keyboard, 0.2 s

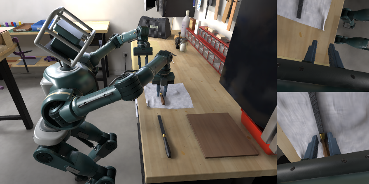R 123 546 821, 0 100 0, 100 0 4, 24. L 28 480 1006, 2 94 -34, -100 0 -6, 28. Base. Camera 564, 0 55 84, 100 0 0

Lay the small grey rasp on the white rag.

R> a1 r10 z4
